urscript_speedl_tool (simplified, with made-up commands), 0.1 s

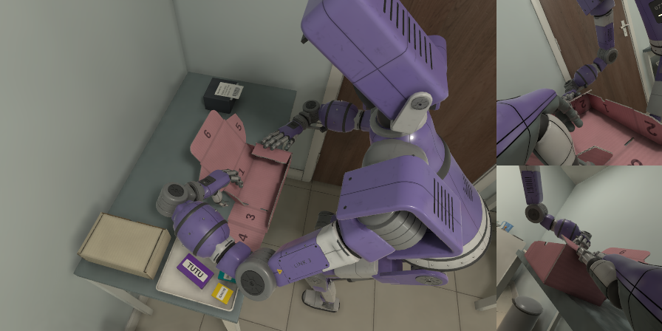R 112 945 692, -45 69 -56, -54 -72 -44, 30, tips 56 104 74, 27 144 96, 4 154 102, -18 144 97. L -53 843 467, 41 91 11, -54 34 -77, 55, tips 15 -13 124, 21 -82 125, 4 -84 125, -12 -83 121. Base. Camera 1670, 0 83 56, 100 1 0

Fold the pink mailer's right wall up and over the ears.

right: speedl(in_tool([0.000, 0.000, 0.000, 0.00, 0.00, 0.00]), a=5)
right: rq_move(216)
right: set_thumb([0.000, 0.000, 0.000])
right: set_index([0.000, 0.000, 0.000])
right: set_middle([0.000, 0.000, 0.000])
right: set_ring([0.000, 0.000, 0.000])
left: speedl(in_tool([0.007, 0.008, 0.049, 0.00, 0.00, 0.00]), a=5)
left: rq_move(114)
left: set_thumb([-0.010, 0.012, 0.000])
left: set_index([0.000, 0.000, 0.000])
left: set_middle([0.000, 0.000, 0.000])
left: set_ring([0.000, -0.024, 0.000])
set_base([0.000, 0.000, 0.00])
